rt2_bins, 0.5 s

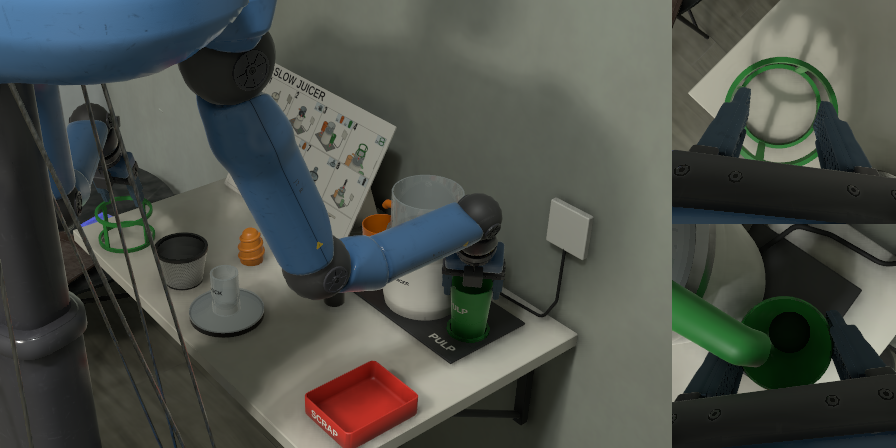R 592 -270 100, 36 21 -91, 50 -86 0, 75. L 408 465 99, 35 16 -92, 41 -91 0, 60. Base. Camera -670 -1006 1108, 66 55 -52, 64 -77 0

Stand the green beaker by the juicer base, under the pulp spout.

0 128 128 128 128 128 128 11 128 128 128 128 128 128 91 128 128 128
